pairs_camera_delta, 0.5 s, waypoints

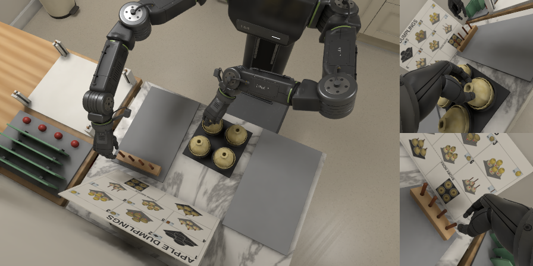R -290 64 968, 5 37 93, -10 93 -36, 9, tips 13 24 104, 13 55 106, 6 36 62, -9 34 55, -18 33 50. L 45 -54 1027, 5 37 93, 71 -66 23, 21, tips 12 -22 105, 20 -55 106, 5 -57 105, -8 -35 49, -18 -34 44. Base. Camera 1017, -5 -37 -93

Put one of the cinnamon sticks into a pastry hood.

R: position x=+0 y=+0 z=+0 grip=+1 thumb thumb_x=+0 thumb_y=+0 thumb_z=+0 index index_x=+0 index_y=+0 index_z=+0 middle middle_x=+0 middle_y=+0 middle_z=+0 ring ring_x=+0 ring_y=+0 ring_z=-1 little little_x=+0 little_y=+0 little_z=+0 | L: position x=+4 y=-7 z=-23 rotation rx=+0.0 ry=-0.1 rz=+0.0 grip=+4 thumb thumb_x=+0 thumb_y=+1 thumb_z=+0 index index_x=+0 index_y=-3 index_z=+0 middle middle_x=+0 middle_y=-1 middle_z=+0 ring ring_x=+0 ring_y=+2 ring_z=+4 little little_x=+0 little_y=+0 little_z=+4 | base forward=+0 left=+0 turn_left=+0.0
